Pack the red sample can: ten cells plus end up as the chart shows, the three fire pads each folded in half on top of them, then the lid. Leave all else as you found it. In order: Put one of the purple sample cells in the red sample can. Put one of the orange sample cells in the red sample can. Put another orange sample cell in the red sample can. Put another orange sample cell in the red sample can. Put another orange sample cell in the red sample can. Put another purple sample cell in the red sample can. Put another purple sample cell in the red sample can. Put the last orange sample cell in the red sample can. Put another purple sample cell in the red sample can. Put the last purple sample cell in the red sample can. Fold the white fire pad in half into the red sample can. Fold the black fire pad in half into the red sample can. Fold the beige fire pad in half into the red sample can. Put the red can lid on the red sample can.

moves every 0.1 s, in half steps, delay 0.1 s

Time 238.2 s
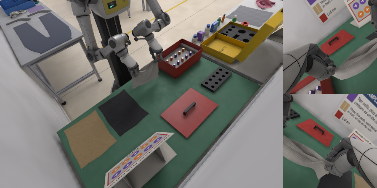C552 R468672427501600500566499425002t517542633i526559635m506561635r489547560e388670482 L504672458500600500434500575001t518454633i527442636m507433633r488453560e526652551

R481460520t501512496 L482460522t501489496e500494491
R483460519t501512496 L482460522t501489496
R484460521t501512496 L481460520t501489496
R486462520t501512496e506494483 L483464519t501489496e514482485
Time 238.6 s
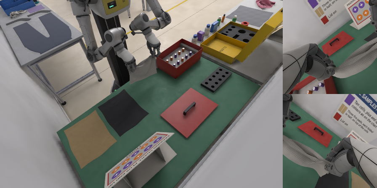C552 R464664430501600500566499425002t517542633i526559635m506561635r489547560e389670481 L501664462500600500434500575001t518454633i527442636m507433633r488453560e525651549

R487466517t501512496 L488468519t501489496e526474485
R490472515t501512496 L490472515t501489496e516482488
R494480513t501512496 L491480512t501489496e502492492
R494486510t501512496 L493486508t501489496
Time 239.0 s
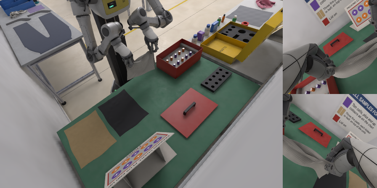C552 R462658433501600500566499425002t517542633i526559635m506561635r489547560e390669479 L498658465500600500434500575001t518454633i527442637m507433633r488453560e529648547

Rt501512496 L497492506t501489496
R499496503t501512496 Lt501489496
Rt501512496 Lt501489496
Rt501512496 Lt501489496
